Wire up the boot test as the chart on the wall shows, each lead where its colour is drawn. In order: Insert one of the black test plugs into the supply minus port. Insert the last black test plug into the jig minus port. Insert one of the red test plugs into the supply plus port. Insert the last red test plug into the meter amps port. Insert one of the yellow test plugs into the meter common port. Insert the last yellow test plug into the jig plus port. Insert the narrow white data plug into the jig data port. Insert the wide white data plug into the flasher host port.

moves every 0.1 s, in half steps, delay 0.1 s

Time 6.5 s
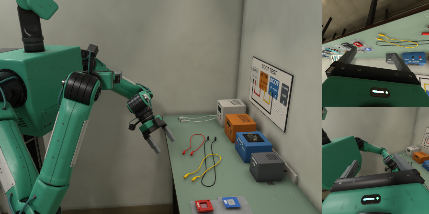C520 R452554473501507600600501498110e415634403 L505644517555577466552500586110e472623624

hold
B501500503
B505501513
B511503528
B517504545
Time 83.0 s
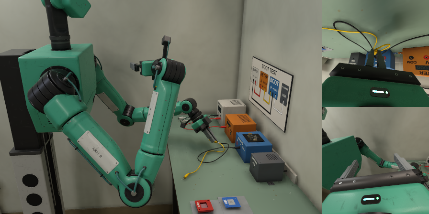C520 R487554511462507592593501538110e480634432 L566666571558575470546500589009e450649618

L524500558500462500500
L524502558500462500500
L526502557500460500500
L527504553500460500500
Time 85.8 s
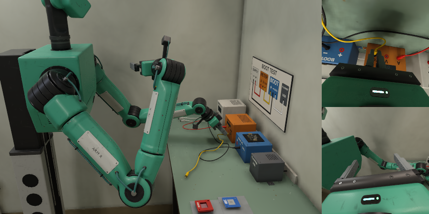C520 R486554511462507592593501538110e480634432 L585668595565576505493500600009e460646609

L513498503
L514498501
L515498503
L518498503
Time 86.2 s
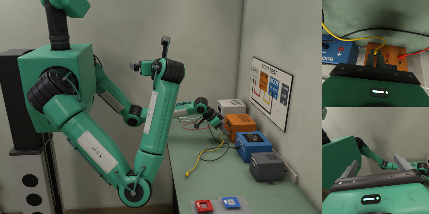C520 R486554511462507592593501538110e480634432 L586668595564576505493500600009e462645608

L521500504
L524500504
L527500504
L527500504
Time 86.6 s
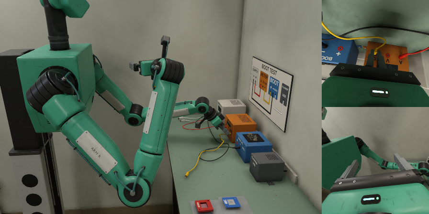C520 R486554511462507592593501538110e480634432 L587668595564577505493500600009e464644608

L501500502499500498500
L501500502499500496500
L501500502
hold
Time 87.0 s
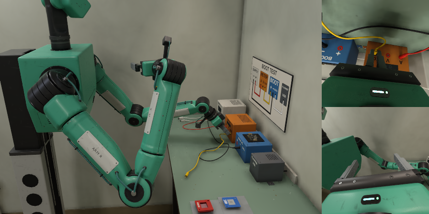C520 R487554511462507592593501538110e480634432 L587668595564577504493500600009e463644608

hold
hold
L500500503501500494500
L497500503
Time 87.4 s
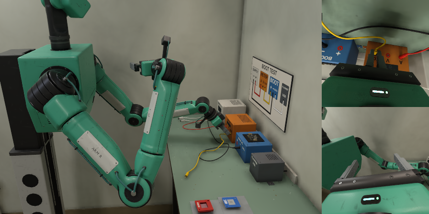C520 R487554511462507592593501538110e480634432 L587668595565576504493500600009e463645608

hold
hold
L497500503502500499518
hold
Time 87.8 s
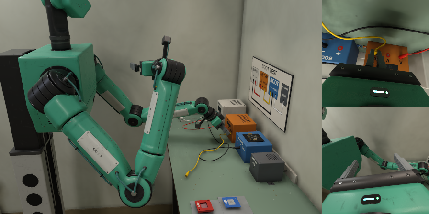C520 R487554511462507592593501538110e480634432 L587668595566575504493500600011e462645608

hold
hold
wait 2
L496494498
L483476495
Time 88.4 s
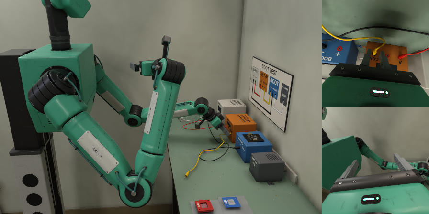C520 R487554511462507592593501538110e480634432 L587669595566575505493500600027e462645608

L472458492500504500500
L462454479500518500500
L457462466500532500500
L455474454500538500500
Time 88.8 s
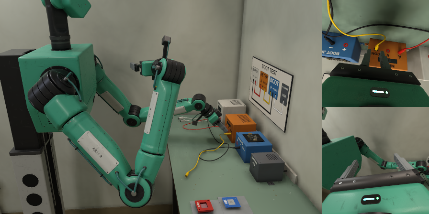C520 R487554511462507592593501538110e480634432 L581661592566575499502499600027e458647612

L456482446500540500500
L456488440500540500500
L458494439500540500500
L459498438500540500500
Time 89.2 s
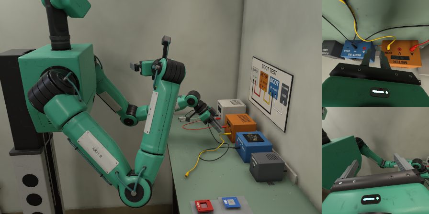C520 R487554511462507592593501538110e480634432 L573658580563575481530499595027e455648617

L459500438500540500500
L459498438500540500500
L458500439500540500500
L458500442500538500500
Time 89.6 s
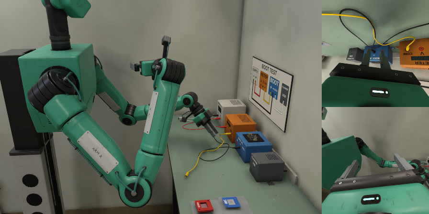C520 R487554511462507592593501538110e480634432 L565658567555575463556499583027e454647619

L456500440501540502500
L455498439501540502500
L458498439500540500500
L456500440500540500500
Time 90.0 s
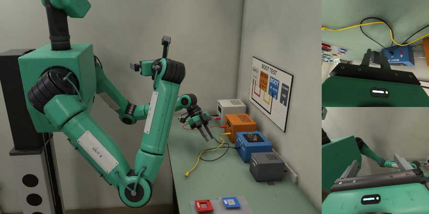C520 R487554511462507592593501538110e480634432 L556658554542576450577499563027e455646619

L456500440500540500500
L455500439500540500500
L456500443500540500500
L456498443500540500500e518496478
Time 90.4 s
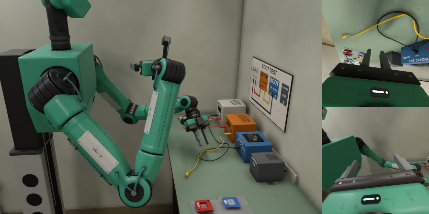C520 R487554511462507592593501538110e480634432 L547658541526576440592499538027e457645618

L454498444500540500500
L455498441500540500500
L456500446503538500500
L454504444503540500500
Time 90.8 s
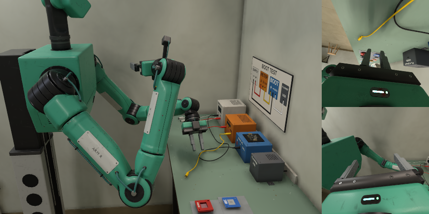C520 R487554511462507592593501538110e480634432 L538658529507576435600499510027e462644613

L456508446500540500500
L458516449500540500500
L459524453500538500500
L468534467500534500500
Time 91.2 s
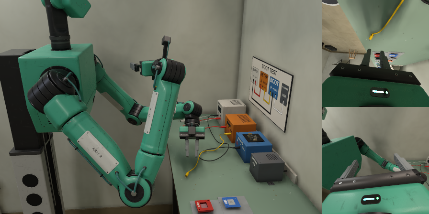C520 R487554511462507592593501538110e480634432 L530661518488576436598500481027e466643606

L479536481500528500500
L489534493500518500500
L493530498500510500500
L496518501
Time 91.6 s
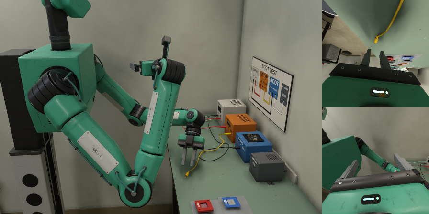C520 R487554511462507592593501538110e480634432 L526669514477576439593500464027e467643603

L498504501
hold
hold
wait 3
L500512503
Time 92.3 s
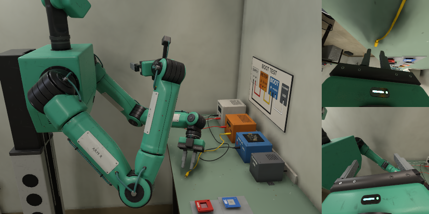C520 R487554511462507592593501538110e480634432 L526670514476576439593500463027e467643603

L498526504500498500500
L497530503
L497526503
L498518501
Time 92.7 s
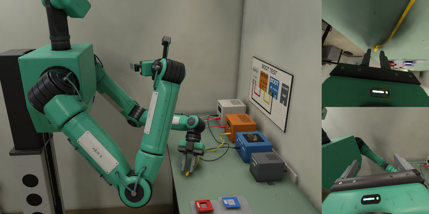C520 R487554511462507592593501538110e480634432 L526676514476575439593500464027e465644603

L498510501
hold
hold
L498498501500500500473
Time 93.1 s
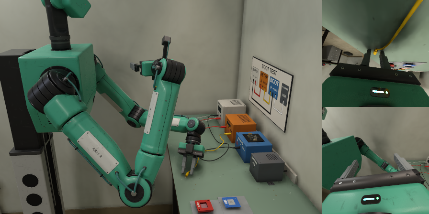C520 R487554511462507592593501538110e480634432 L526677515476576439593500464027e465644603

hold
hold
hold
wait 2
L498478501500496500500
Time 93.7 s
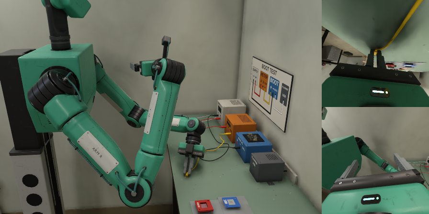C520 R487554511462507592593501538110e480634432 L526677515476576439593500464010e465644602

L503460503500490500500
L512456511500478500500
L521460519500468500500
L529468526499462498500
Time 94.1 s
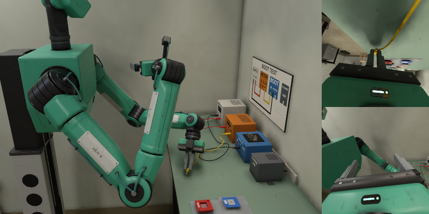C520 R487554511462507592593501538110e480634432 L528671516483576437597500475010e464644606

L534478529499460498500
L538486534497460500500
L536490535497462500500
L538494537500460500500
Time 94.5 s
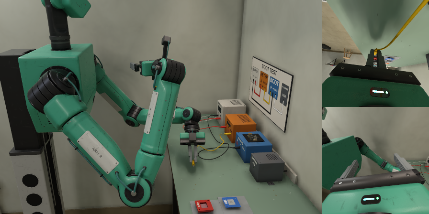C520 R487554511462507592593501538110e480634432 L535667522502576434600500503010e460646610

L538496534500460500500
L536498535500462500500
L538498537499462498500e483512498
L539498538499460498500
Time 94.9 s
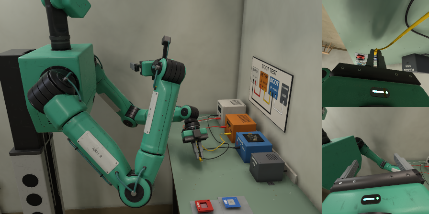C520 R487554511462507592593501538110e480634432 L544666530520576438595500531010e457648611

L536500538500460500500
L536498538500460500500
L536496538499462498500
L536498538499462498500
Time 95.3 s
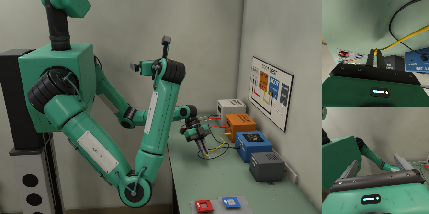C520 R487554511462507592593501538110e480634432 L552667538537576447582500557010e454650611

L536498538500460500500
L536498538500460500500
L534498539499460498500
L534498542499460498500
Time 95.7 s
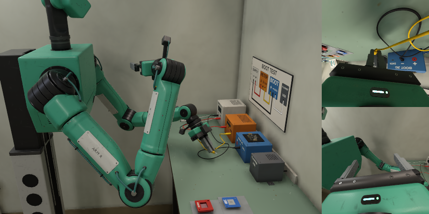C520 R487554511462507592593501538110e480634432 L560667546551576459562500578010e452652607

L534498539500462500500
L534498539500462500500
L534500539500460500500
L533502537500460500500
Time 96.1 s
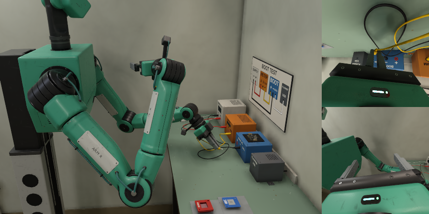C520 R487554511462507592593501538110e480634432 L567667554561575475538500593010e453652602

L536502538500460500500
L536502535500462500500
L535504533500462497500
L531504526500466497500
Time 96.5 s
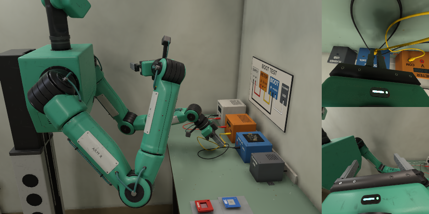C520 R487554511462507592593501538110e480634432 L575668562565576494510500600010e456651595

L525506518500474500500
L522508511500486500500
L518508506500494500500
L511504504
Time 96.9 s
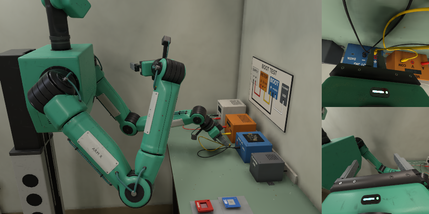C520 R487554511462507592593501538110e480634432 L581670565566575504494500600010e460649591

hold
L498500501
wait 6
L500496503
L504494505
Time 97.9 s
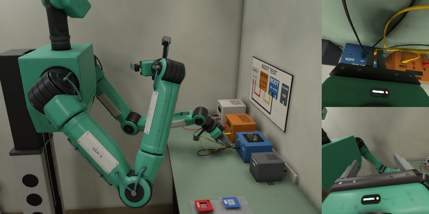C520 R487554511462507592593501538110e480634432 L582671566566575505493500600010e460649591

L505492506
L506492508
L506492508
L506492508
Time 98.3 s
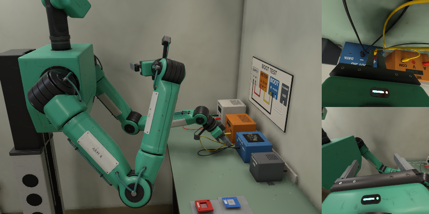C520 R487554511462507592593501538110e480634432 L584670567566575505493500600010e462648591

L507494505
L508496504
L510498502
L510498502
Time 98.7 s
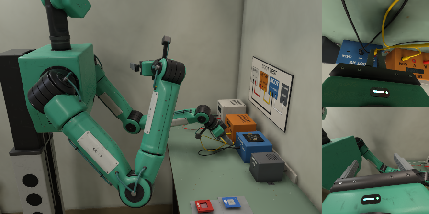C520 R487554511462507592593501538110e480634432 L585669568566575505493500600010e463647591

L511496501
L513498503
L513500503
L513500503
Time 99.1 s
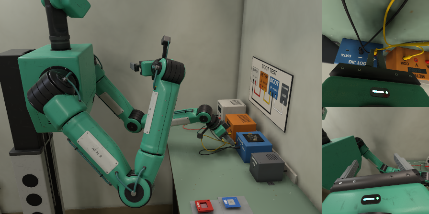C520 R486554511462507592593501538110e480634432 L588669568565576504493500600010e465646591

L515500503
L519500505
L522500505
L525500505
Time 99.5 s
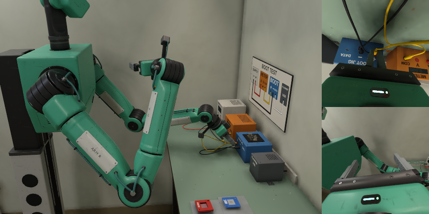C520 R486554511462507592593501538110e480634432 L588669568564576504494500600010e467644590

L528500506
L501502502500500500500
L496500501500500497500
L496500501
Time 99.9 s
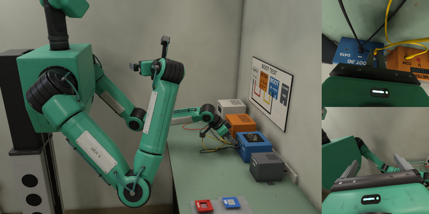C520 R487554511462507592593501538110e480634432 L590669568564577504494500600010e467644590

hold
hold
hold
L494500502500500497500
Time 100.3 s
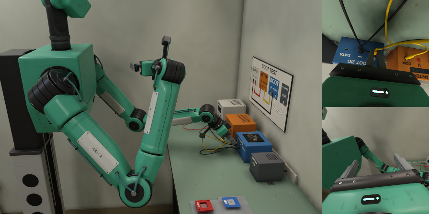C520 R487554511462507592593501538110e480634432 L589669568565576504493500600010e467644590

L491500502
L491500502500500497500
hold
hold
